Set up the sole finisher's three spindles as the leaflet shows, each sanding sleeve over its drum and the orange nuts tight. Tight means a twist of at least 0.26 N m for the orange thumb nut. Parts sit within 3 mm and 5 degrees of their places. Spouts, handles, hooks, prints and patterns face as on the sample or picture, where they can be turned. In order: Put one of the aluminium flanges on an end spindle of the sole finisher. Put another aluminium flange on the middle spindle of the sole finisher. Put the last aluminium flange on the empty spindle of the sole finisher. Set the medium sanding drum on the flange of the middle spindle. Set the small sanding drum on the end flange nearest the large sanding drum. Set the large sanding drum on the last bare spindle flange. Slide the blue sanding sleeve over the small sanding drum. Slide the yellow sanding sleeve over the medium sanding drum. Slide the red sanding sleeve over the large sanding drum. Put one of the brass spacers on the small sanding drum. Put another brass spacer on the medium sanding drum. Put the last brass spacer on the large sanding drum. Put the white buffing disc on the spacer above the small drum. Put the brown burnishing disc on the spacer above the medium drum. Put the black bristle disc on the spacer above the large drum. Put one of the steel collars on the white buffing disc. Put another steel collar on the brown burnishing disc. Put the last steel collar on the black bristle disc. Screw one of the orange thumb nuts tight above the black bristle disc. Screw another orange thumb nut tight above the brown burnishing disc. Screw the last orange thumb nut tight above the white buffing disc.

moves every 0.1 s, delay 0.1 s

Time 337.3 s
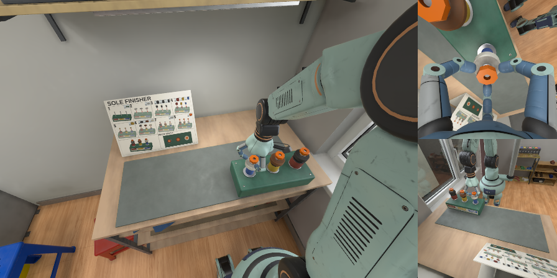C549 R544636338500600500430500429044t500470633i526515633m474515633e548512276

R500500500500448500500t500501500i499500500m501499500
R500500500500468500500t500505498i493496497m507496497
R500500500500488500500t500500501i501500501m499500501
R500500500
Rt500503501i502501501m499501501
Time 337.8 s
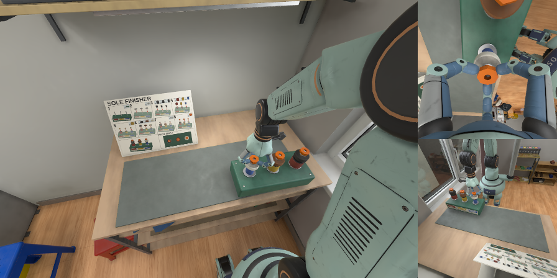C549 R544636338500600500483500401035t500475632i522513632m478512631e548512276

hold
Rt500505500m500500501
Rt500499500m500500501
Rt500503497i494497497m506497497
Rt500509495i486493493m513492492
Rt500515491i480489487m520489486
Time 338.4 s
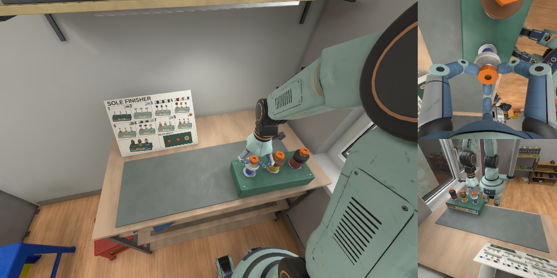C549 R544636338500600500483500401034t500477632i523513632m478513633e548512276

Rt500515491i481489486m518489486
Ri482489487m518490487
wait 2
R500499500500523500500m517491488
R501499500500546500500
R501499500500556500500
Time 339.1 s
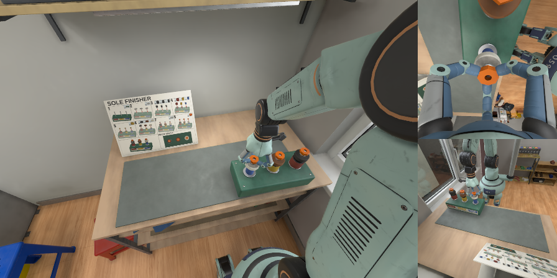C549 R544636338500600500471500404028t500479631i520512631m481510630e548512276

R501499499500556500500
R501499499500556500500
R500499499500555500500
R500499499500556500500
R500499499500556500500
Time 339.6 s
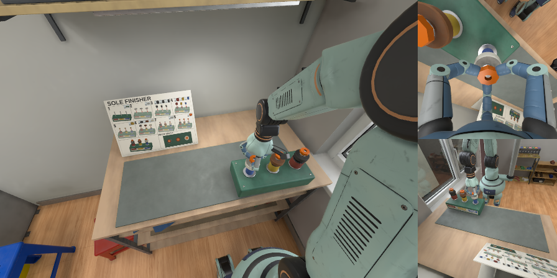C549 R545636338500600500403500477028t500479631i520512631m481510630e548512276

R500499499500555500500
R500499499500555500500
R500499499500555500500
R500499499500556500500
R499499499500556500500
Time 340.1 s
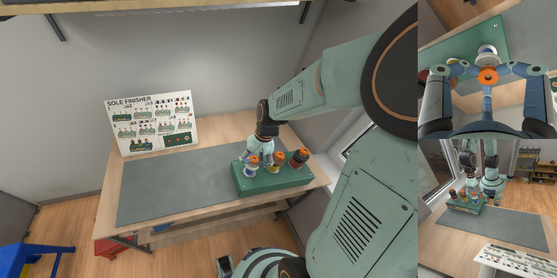C549 R545636338500600500431500572028t500479631i520512631m481510630e548512276

R499499499500556500500
R499499499500555500500
R499499499500556500500
R499499499500556500500
R499499500500556500500i482488487m517492489
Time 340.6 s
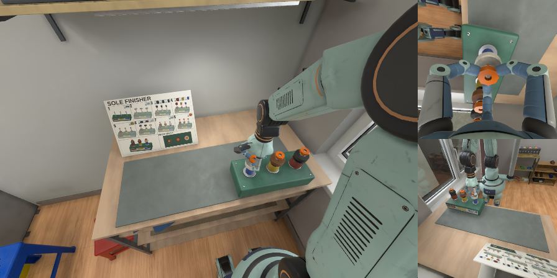C549 R545636338500600500527500596028t500479631i520512631m481511630e548512276

R499499500500555499500
R499499500500556499500
R499499500500556500500
R499499500500555500500
R499499500500556500500
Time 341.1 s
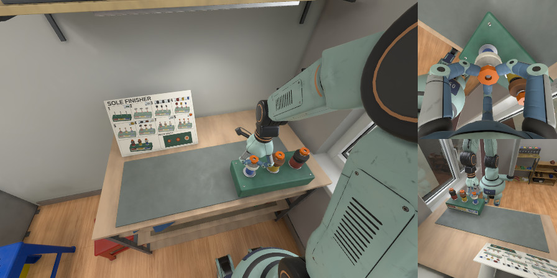C549 R544636338500600500597500526028t500479631i521511631m482511631e548512276

R499499501500556500500
R500499501500556500500
R500499501500556500500
R500499501499556500500
R500499500499552500500
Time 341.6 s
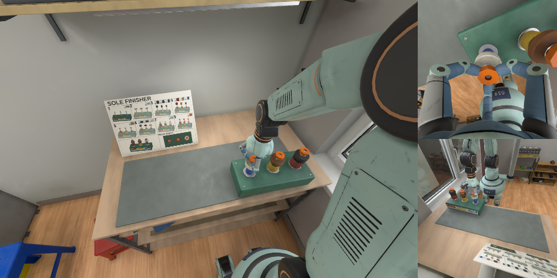C549 R544636338500600500571500429028t500479631i521511631m482511631e548512276

R500499500500533499500
hold
R501499500500502500500m515489489
hold
Rt500510494i484492491m511492493
